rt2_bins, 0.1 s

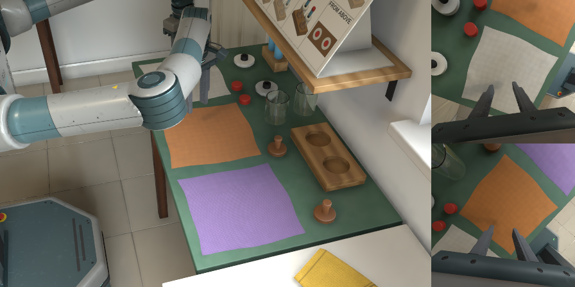R 619 -94 873, -1 0 -100, -86 -50 1, 52. L 647 164 854, -1 0 -100, -86 -51 1, 52. Base. Camera 334 -1201 1720, 22 72 -66, 96 -29 1

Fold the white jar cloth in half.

0 138 139 127 128 127 116 158 134 135 129 128 128 115 158 128 128 128
